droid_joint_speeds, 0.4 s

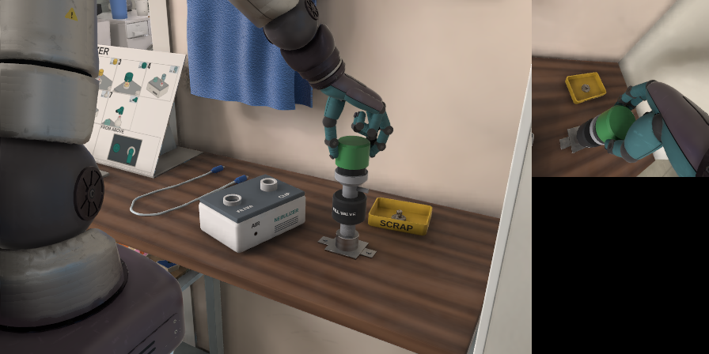R joints -20 25 -32 107 -23 24 57, 555 -113 190, 0 0 -100, 71 -71 0, 46, tips 15 16 124, 25 77 125, 6 77 125, -10 43 56, -22 42 50. Torso joints 678. Base. Camera -189 -396 489, 78 47 -41, 51 -86 -1

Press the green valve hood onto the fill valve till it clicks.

[-0.01, 0.14, -0.02, 0.04, 0.00, -0.16, 0.08, 0.67, 0.000, 0.000, 0.000, -0.003, -0.003, 0.000, 0.000, 0.000, 0.000, 0.000, 0.000, 0.000, 0.000, 0.000, 0.000, 0.000, 0.000, 0.000, 0.000]
